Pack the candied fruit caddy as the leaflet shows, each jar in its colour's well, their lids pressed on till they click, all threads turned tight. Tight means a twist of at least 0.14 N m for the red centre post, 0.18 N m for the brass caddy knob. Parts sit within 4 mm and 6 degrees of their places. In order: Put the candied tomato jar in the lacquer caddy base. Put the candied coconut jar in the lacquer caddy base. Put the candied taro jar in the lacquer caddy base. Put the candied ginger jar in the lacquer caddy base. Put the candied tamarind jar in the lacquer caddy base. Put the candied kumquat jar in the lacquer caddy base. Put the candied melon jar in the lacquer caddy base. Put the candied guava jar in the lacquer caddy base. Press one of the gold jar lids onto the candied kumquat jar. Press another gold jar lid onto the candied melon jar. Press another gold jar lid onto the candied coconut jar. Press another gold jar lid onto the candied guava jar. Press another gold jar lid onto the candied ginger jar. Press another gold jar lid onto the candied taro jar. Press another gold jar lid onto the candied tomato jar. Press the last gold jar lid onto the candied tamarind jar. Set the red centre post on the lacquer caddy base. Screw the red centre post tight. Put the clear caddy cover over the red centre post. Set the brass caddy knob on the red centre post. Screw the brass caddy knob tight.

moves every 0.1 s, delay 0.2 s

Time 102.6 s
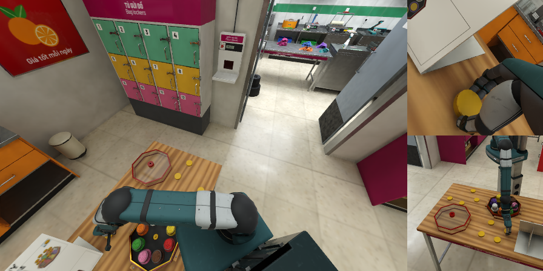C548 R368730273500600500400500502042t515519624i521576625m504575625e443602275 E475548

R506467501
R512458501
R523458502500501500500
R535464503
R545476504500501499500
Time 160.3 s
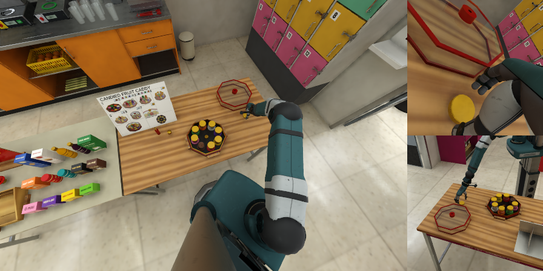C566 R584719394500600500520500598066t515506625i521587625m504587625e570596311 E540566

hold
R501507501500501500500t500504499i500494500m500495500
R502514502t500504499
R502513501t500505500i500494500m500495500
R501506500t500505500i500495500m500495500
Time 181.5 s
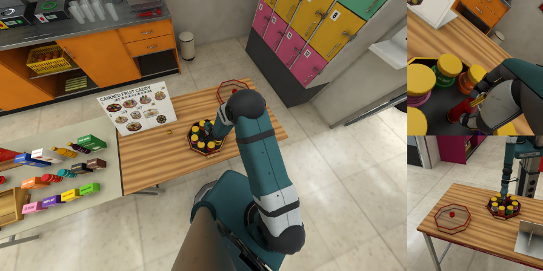C566 R505707347493600498475500597017t511524624i520567626m507545570e527570300 E540566

Rt500510499i500490498
Rt508513499i494487497
Rt511514498i493487495
Rt512509500i494491497
Rt512509499
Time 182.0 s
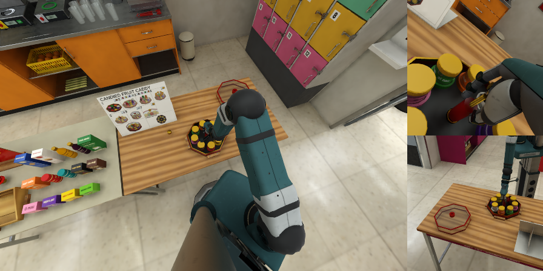C566 R505707347493600498475500597002t501534624i529557625m506545570e527570300 E540566

Rt513509498i494491496
Rt513510497i494490495
Rt514511496i494490495
Rt513513496i494489495
Rt513514496i495488496
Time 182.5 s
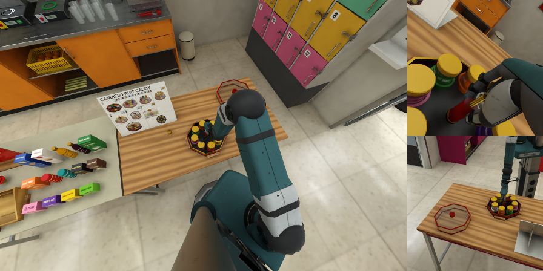C566 R505707347493600498475500597007t506530625i524560625m506545570e527570300 E540566

hold
Rt509516495i499487496
Rt503499499i498502500
Rt502496500i498505500
Rt500496500
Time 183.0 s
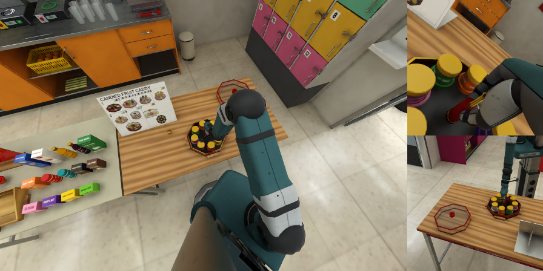C566 R505707347493600498475500597011t515528625i516563626m506545570e527570300 E540566

Rt495498500i505503500
Rt488502500i511499500
Rt485506500i515494500
Rt488508499i511492499
Rt496509500i503491499
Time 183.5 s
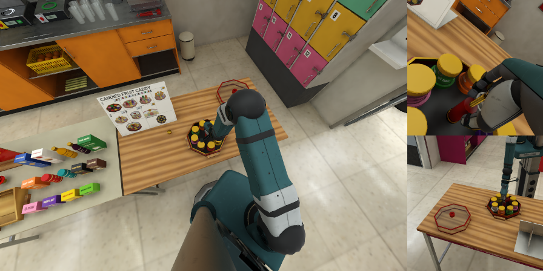C566 R505707347493600498475500597015t508525625i523567626m506545570e527570300 E540566

Rt505512499i496489497
Rt511514498i493486496
Rt512509499i494490497
R500500500t512508499
Rt512509498i494491496
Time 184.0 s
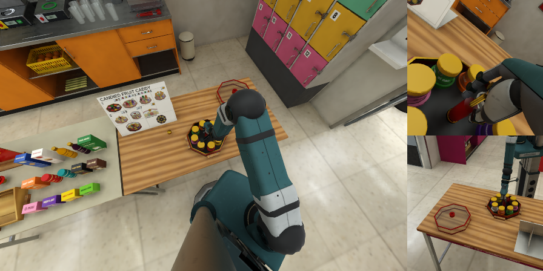C566 R505707347493600498475500597001t502534625i529557625m506545570e527570300 E540566

Rt513510497i494491495
Rt513511497i493490495
Rt513512496
Rt513514496i495488496
Ri496488496
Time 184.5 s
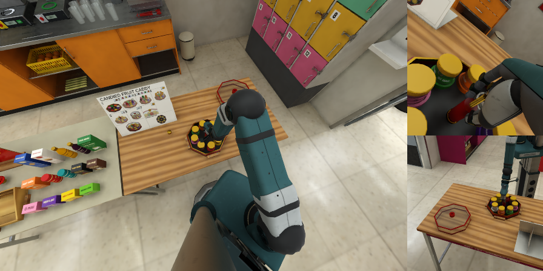C566 R505707347493600498475500597008t507530625i522561625m506545570e527570300 E540566

Rt511516496
Rt505500499i498501500
Rt503497499i499504500
Rt501496499i499505500
Rt497497500i502503500
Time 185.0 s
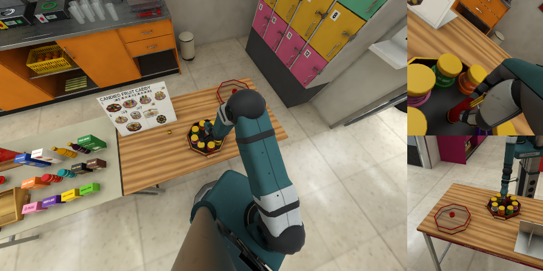C566 R505707347493600498475500597012t516527625i515564626m507545570e527570300 E540566

Rt490500500i509500500
Rt485505500i514496500
Rt486508500i514493500
Rt493509500i507492499
Rt502511500i498490498
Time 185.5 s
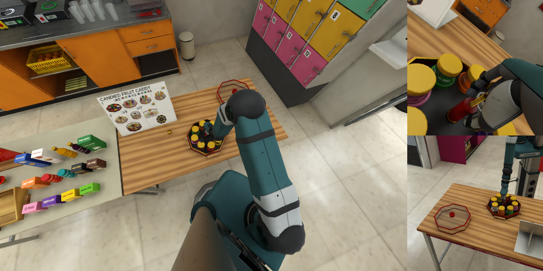C566 R505707347493600498475500597013t504527624i527565626m506545570e527570300 E540566

Rt510513498i493487496
Rt511513498i493487496
Rt512508499i494490497
Rt512508499i494491496
Rt513509498i494491496
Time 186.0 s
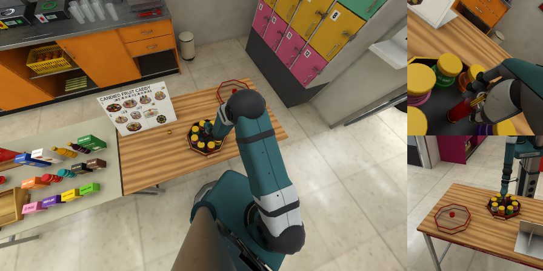C566 R505707347493600498475500597001t502534624i528557625m506545570e527570300 E540566

Rt513510497i494490495
Rt514512496i494490495
Rt513513496i494489495
Rt512514496i495488496
Rt511516495
